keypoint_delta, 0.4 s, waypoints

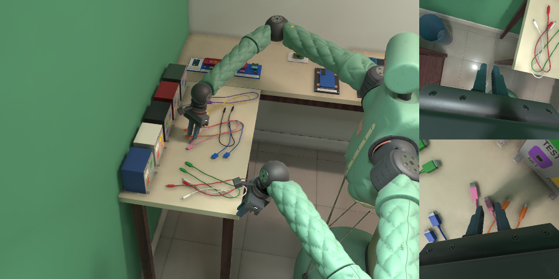R -62 1328 1459, -19 97 -17, -68 -1 73, 23. L 113 1165 915, -42 90 8, 18 0 98, 12. Base. Camera 1366, 1 68 73, 100 -1 0

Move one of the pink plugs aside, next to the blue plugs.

R496513500501499498501500498 L500501500500501499500501499 B500500500
